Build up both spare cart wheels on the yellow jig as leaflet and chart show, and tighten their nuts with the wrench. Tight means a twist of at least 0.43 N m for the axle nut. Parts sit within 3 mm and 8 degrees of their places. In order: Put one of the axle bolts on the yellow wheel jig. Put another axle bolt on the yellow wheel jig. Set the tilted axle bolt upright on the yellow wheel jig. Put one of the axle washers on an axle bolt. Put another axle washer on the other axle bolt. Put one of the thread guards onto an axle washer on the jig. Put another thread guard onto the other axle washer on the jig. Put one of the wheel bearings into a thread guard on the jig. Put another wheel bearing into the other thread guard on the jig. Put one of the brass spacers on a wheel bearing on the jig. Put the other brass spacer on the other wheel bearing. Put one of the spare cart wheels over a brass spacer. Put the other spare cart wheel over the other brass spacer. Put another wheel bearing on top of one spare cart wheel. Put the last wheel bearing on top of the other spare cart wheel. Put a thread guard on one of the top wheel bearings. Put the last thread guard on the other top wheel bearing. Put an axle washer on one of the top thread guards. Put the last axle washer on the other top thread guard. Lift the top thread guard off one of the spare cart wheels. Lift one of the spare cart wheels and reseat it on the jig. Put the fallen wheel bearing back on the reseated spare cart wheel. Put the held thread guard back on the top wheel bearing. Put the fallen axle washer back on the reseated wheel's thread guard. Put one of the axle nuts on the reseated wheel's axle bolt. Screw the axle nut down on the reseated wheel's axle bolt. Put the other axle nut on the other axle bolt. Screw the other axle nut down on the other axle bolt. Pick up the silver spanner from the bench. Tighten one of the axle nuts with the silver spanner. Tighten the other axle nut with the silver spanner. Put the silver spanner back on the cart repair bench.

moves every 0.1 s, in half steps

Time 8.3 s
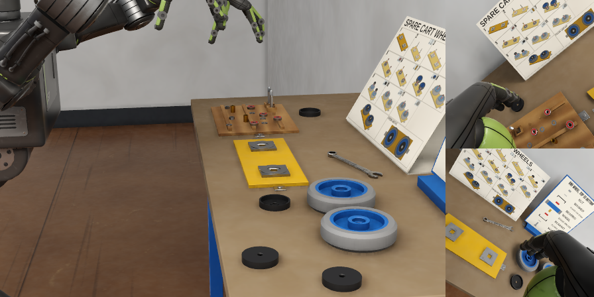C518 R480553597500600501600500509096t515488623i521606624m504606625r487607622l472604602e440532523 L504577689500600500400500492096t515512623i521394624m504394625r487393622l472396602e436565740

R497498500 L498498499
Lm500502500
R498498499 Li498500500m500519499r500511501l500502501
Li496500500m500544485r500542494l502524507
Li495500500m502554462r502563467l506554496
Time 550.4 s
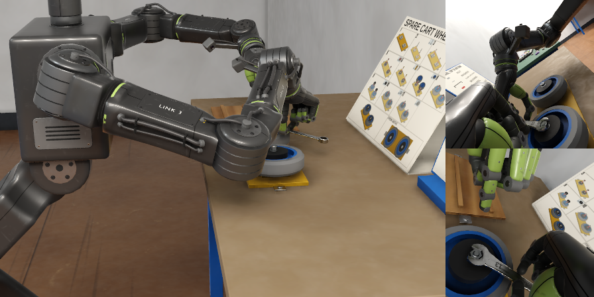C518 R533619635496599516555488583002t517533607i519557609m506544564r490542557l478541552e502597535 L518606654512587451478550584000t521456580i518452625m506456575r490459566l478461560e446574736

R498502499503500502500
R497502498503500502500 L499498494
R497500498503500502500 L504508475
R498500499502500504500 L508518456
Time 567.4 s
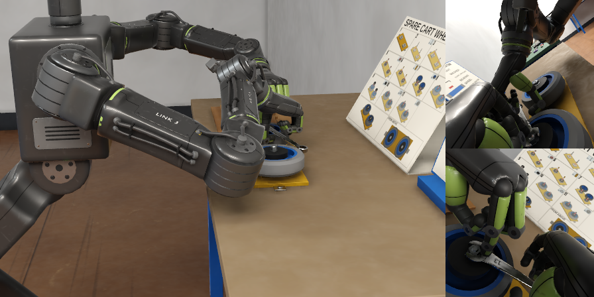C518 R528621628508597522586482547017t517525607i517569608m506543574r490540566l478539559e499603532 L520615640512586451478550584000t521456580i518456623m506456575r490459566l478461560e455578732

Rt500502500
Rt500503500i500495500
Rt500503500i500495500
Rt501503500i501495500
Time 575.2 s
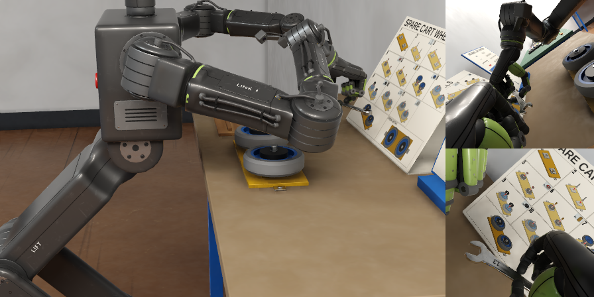C518 R566609651513598512583482552002t518533607i519556608m506544564r490543557l479541552e535593558 L552606682511586451478550584000t521456580i517452624m506456575r490459566l478461560e478575764

hold
hold
hold
hold
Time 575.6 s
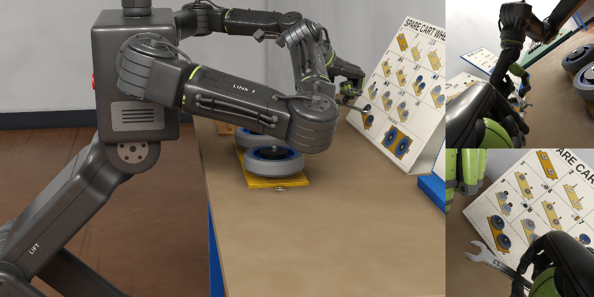C518 R565609650514598513583482552002t518533607i519556608m506544564r490543557l479541552e535593558 L550605681512587452479550584000t521456580i517452624m506456575r490459566l478461560e478575764

hold
hold
hold
hold
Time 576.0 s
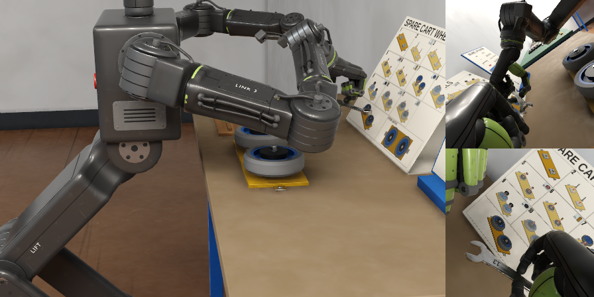C518 R565609651513598513583482552002t518533607i519556608m506544564r490543557l479541552e535593559 L551606681512587451478550584000t521456580i517452624m506456575r490459566l478461560e479575764

hold
R499492494500492500500 L497472508502498501500
R499488492497482500500 L495448524508496503500
R498490486497476500500 L490456553515490506500
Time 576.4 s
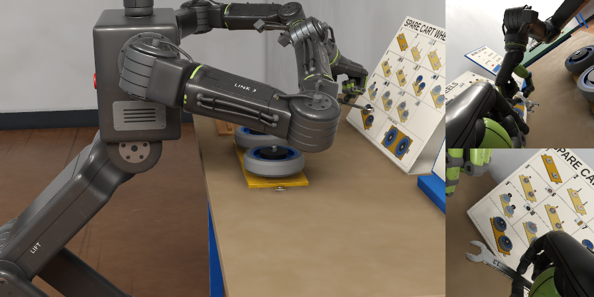C518 R565608650512598513578483560002t518533607i519556608m506544564r490543557l479541552e535592557 L551599686511589455476546585000t521456580i517452624m506456575r490459566l478461560e477573765

R496494485497472500500 L486480582523484510500
R498498486497470500500 L485492596526482512500
R498498486497470500500 L485496596526480512500
R500498483496470499500 L485498596527480510500
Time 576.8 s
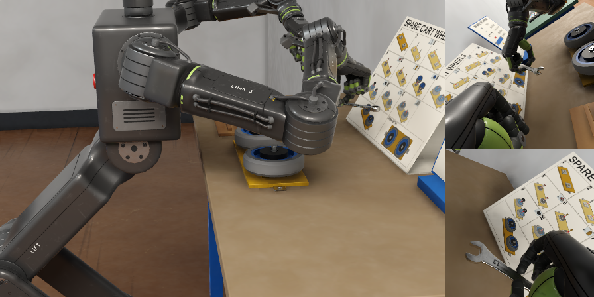C518 R565607647509599512563485576002t518533607i519556608m506544564r490543557l479541552e533592552 L548598708509596474460527587000t521456580i517452624m506456575r490459566l478461560e468570767

R499498484496470499500 L486496595529482512500
R499496484497470500500 L486496598528482513500
R499496484497470500500 L486496592526482512500e484492501
R499498484497470500500 L488496576523486510500e487490500
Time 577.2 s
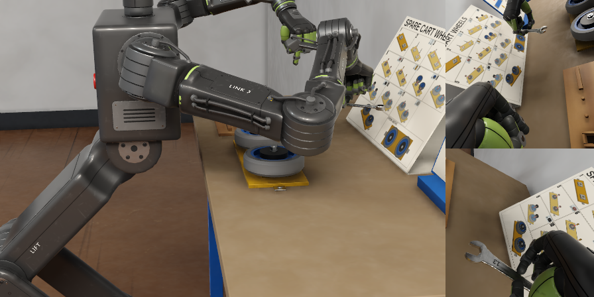C518 R565607644507599511544487589002t518533607i519556608m506544564r490543557l479541552e532591549 L545598729502600494446506584000t521456580i517452624m506456575r490459566l478461560e462569768

R496498485497470500500 L491496556517490508500
R496498485496470499500 L496498529509494504500
R499498484496470499500 L497498508
R499498484497470500500
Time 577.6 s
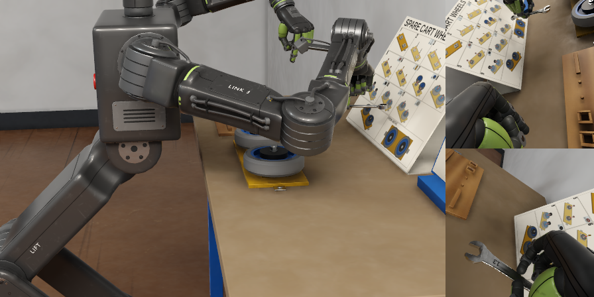C518 R565607641505599510522489597002t518533607i519556608m506544564r490543557l479541552e532591548 L544598736500600500443500582000t521456580i517452624m506456575r490459566l478461560e461569768

R498498486497470500500
R498498486494470501500
R498496486494470501500
R498498486496470499500
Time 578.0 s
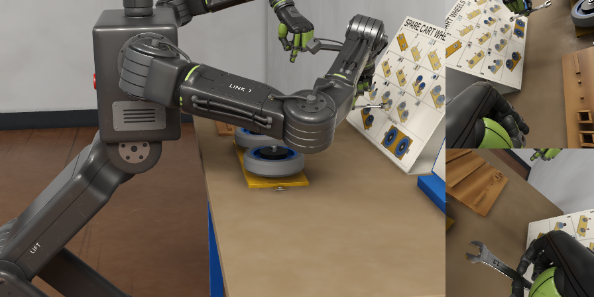C518 R565607638502600507500493600002t518533607i519556608m506544564r490543557l479541552e533590550 L544598736500600500443500582000t521456580i517452624m506456575r490459566l478461560e461569768

R498498486496470499500
R498498483497470500500
R498498483497472500500
R498498486496472499500
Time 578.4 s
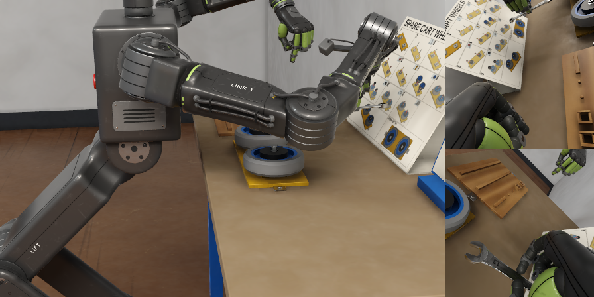C518 R565607635501600505478495597002t518533607i519556608m506544564r490543557l479541552e534590552 L544598735500600500443500582000t521456580i517452624m506456575r490459566l478461560e461569768

R498496486496470499500
R498496486496470502500
R498498486496470502500
R498498486497470500500
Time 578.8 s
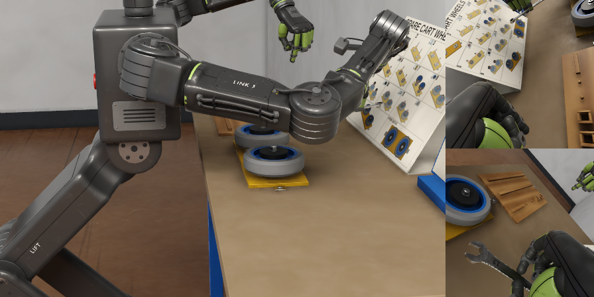C518 R565607632500600502456498590002t518533607i519556608m506544564r490543557l479541552e535588556 L544598735500600500443500582000t521456580i517452624m506456575r490459566l478461560e461569768

R498498483497470500500
R498498483499470502500e506486515
R498498486499472502500
R499496492499484502500
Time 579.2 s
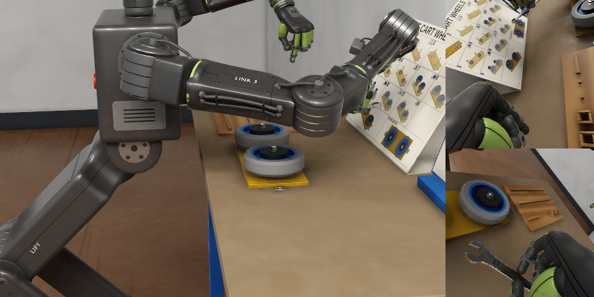C518 R565607629499600501438499578002t518533607i519556608m506544564r490543557l479541552e537586560 L544598735500600500443500582000t521456580i517452624m506456575r490459566l478461560e461569768

hold
hold
R497498498500500500500
R498498496500498500500
R499498492502488501500
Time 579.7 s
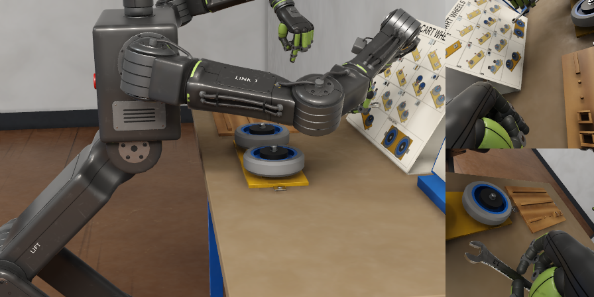C518 R565607629498600501436498577002t518533607i519556608m506544564r490543557l479541552e537586560 L544598735500600500443500582000t521456580i517452624m506456575r490459566l478461560e461569768

R498498489500476503500
R498498486499470504500e506484519
R496498485500470503500e508472513
R498498483500470503500e506470512
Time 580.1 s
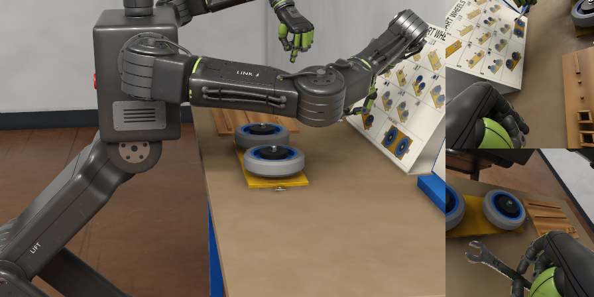C518 R565607626496600501421497561002t518533607i519556608m506544564r490543557l479541552e538582563 L544598736500600500443500582000t521456580i517452624m506456575r490459566l478461560e461569768

R498498483499470504500e507474520
R498498486501470506500e506476522
R498498486502470504500e504478518
R499498484500470503500e502474517
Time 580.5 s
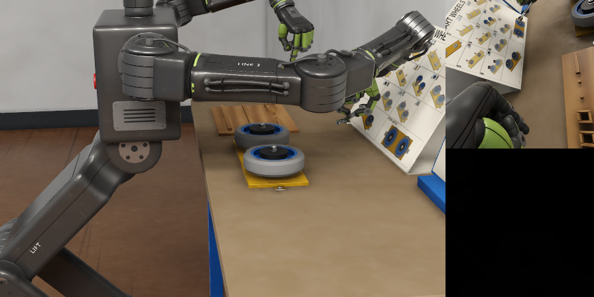C518 R565607623493600500409494541002t518533607i519556608m506544564r490543557l479541552e539577567 L544598736500600500443500582000t521456580i517452624m506456575r490459566l478461560e461569768

R498496486500470503500e503462520 Le503498500
R498496486500470503500e501448518
R496498485499470504500e499442522
R496498485499470504500e498442529
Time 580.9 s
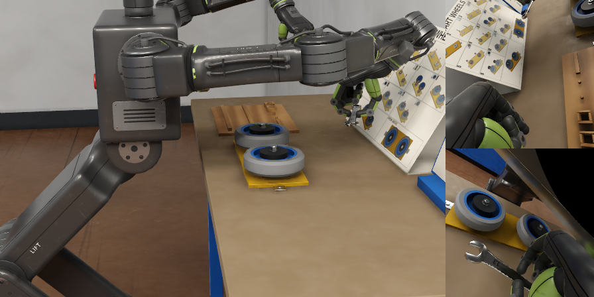C518 R564608620490599497402491520002t518533607i519556608m506544564r490543557l479541552e540567571 L544598735500600500443500582000t521456580i517452624m506456575r490459566l478461560e461569768

R498498486500470503500e496442532
R499498484500470503500e492444537
R499498484500470503500e491450541
R498498483500470503500e491452546
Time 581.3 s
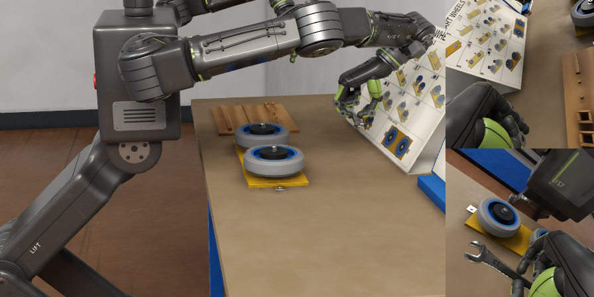C518 R565607618489599495401489497002t518533607i519556608m506544564r490543557l479541552e538555578 L544598735500600500443500582000t521456580i517452624m506456575r490459566l478461560e461569768

R496498485499470504500e487456550
R498498483499470504500e486462552
R499498484500470503500e487470548
R499504484500470503500e489482537
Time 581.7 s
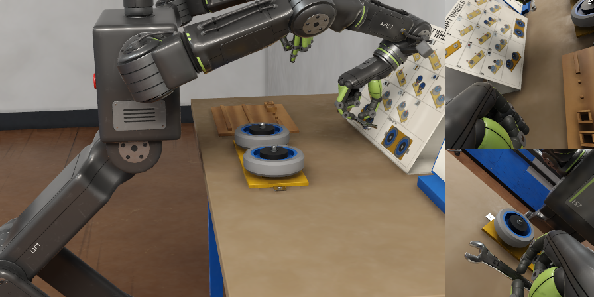C518 R565608615488599493404486475002t518533607i519556608m506544564r490543557l479541552e535546588 L544598736500600500443500582000t521456580i517452624m506456575r490459566l478461560e461569768

R496514485499470504500e496498525
R496534485499472504500e505520506
R498556486500474503500e514540491
R498574489502482501500e521556486 L500496497
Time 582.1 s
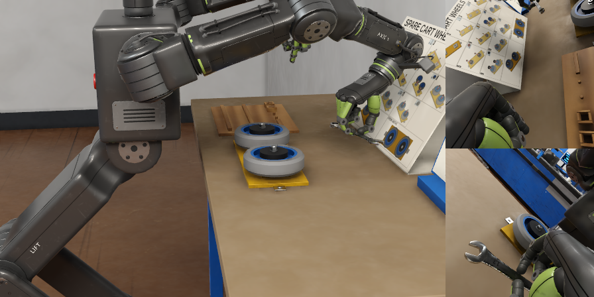C518 R564617612487599490412484456002t518533607i519556608m506544564r490543557l479541552e536549589 L544598735500600500443500582000t521456580i517452624m506456575r490459566l478461560e461569768

R498578493500490500500e520568483
R498566496500496500500e515564486
R498546499e510550493
R498528499e505532496
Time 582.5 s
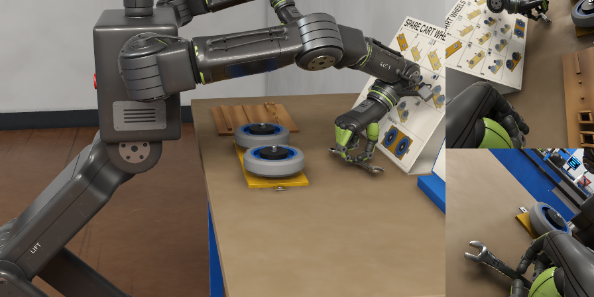C518 R565631612487599490413483454002t518533607i519556608m506544564r490543557l479541552e539562586 L544598735500600500443500582000t521456580i517452624m506456575r490459566l478461560e461569768

R498516499e503520500
R498506499
hold
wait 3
R498498496i500496498
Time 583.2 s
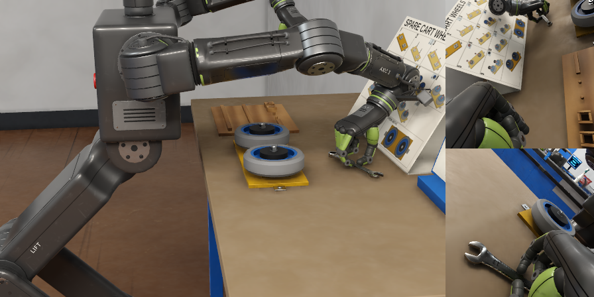C518 R565632612487599490413484454002t518533607i519556608m506544564r490543557l479541552e540564586 L544598735500600500443500582000t521456580i517452624m506456575r490459566l478461560e461569768

Rt500501499i500499499
Rt500499500i500501500
Rt500496500i500503500
Rt500494500i500505500
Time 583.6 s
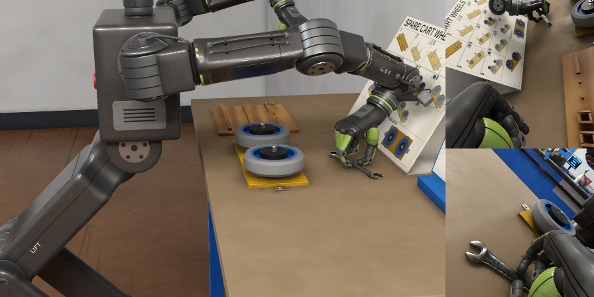C518 R565632611487599490413484454004t518532607i519558608m506544564r490543557l479541552e540564586 L544598735500600500443500582000t521456580i517452624m506456575r490459566l478461560e461569768

Rt500492501i499511500m500499504r500498503l500498502
Rt499495500m500500506r500497504l500498503
Ri499506499m500500506r500497504l500499502
Rm500500505r500500505l500500502
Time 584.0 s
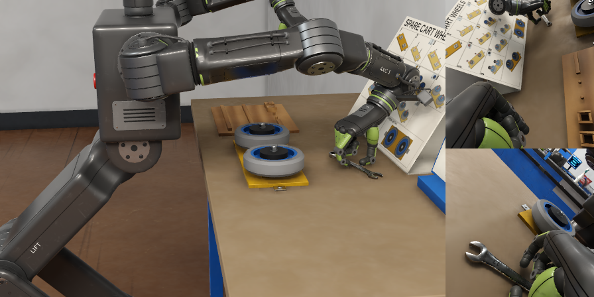C518 R565632611487599490413484454016t517525607i518568608m506544570r490540561l478540555e540564586 L544598735500600500443500582000t521456580i517452624m506456575r490459566l478461560e461569768

Rm500500504
Ri499500500r500501503l500500502
hold
R498496499r500500501l500500502
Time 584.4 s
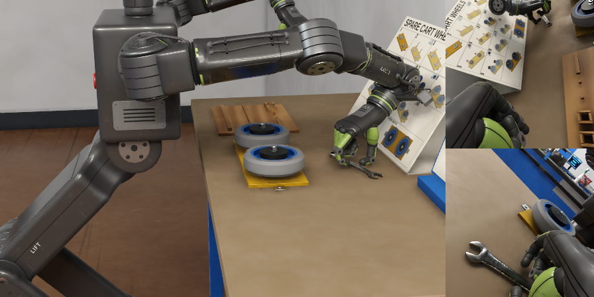C518 R565632611487599490413484454016t517525606i517569608m506544574r490540565l478540557e540564586 L544598735500600500443500582000t521456580i517452624m506456575r490459566l478461560e461569768

R498478499
R496456499l500500502
R488440499e495460494
R480434497l501499501e489444492
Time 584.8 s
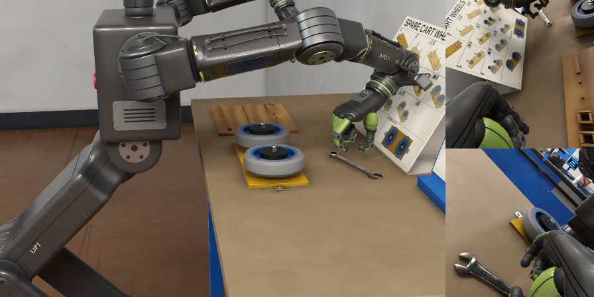C518 R563623612487599490413484454016t517525607i517569608m506544574r490540566l478540559e539559584 L544598735500600500443500582000t521456580i517452624m506456575r490459566l478461560e461569768

R468430496e488442483
R458428496e485444474
R461440495e485454476
R471456496e489468484
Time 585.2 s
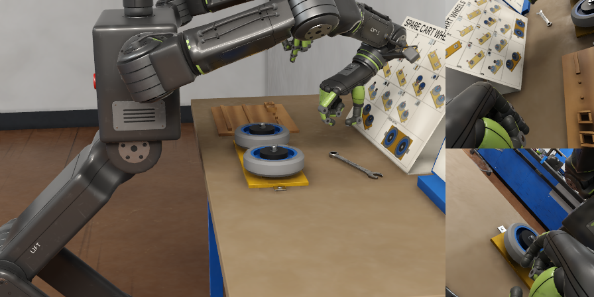C518 R555609611487599490413484453016t517525607i517569608m506544574r490540566l479539559e536546579 L544598735500600500443500582000t521456580i517452624m506456575r490459566l478461560e461569768

R485478496
R494492498
hold
hold
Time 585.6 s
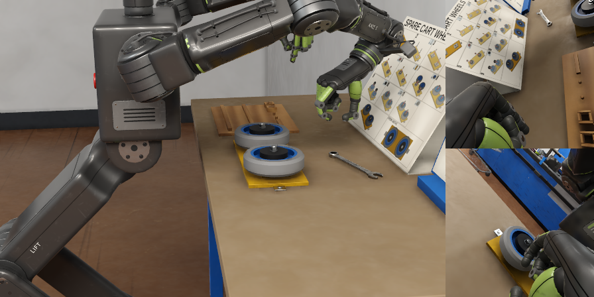C518 R554607611487599490413484454016t517525607i517569608m506544574r490540566l479539559e535544578 L544598735500600500443500582000t521456580i517452624m506456575r490459566l478461560e461568768

hold
hold
hold
hold
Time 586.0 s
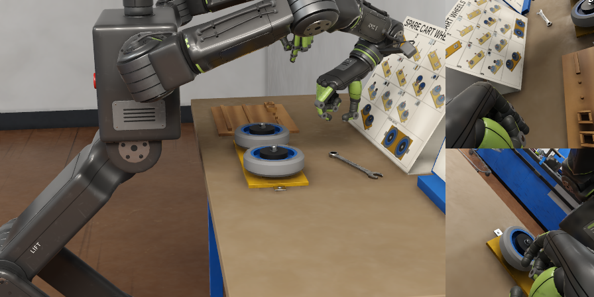C518 R554607611487599490413483454016t517525607i517569608m506544574r490540566l479539559e535544578 L544598735500600500443500582000t521456580i517452624m506456575r490459566l478461560e461568768

hold
hold
hold
hold
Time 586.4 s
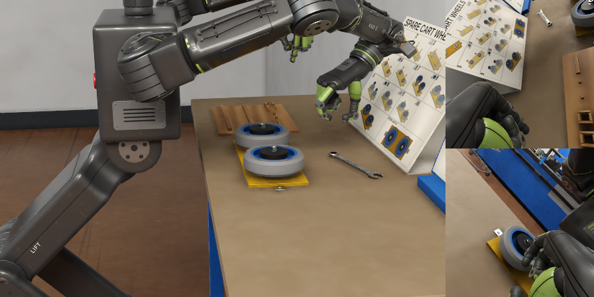C518 R554607611487599490413483454016t517525607i517569608m506544574r490540566l479539559e535544578 L544598735500600500443500582000t521456580i517452624m506456575r490459566l478461560e461568768

done
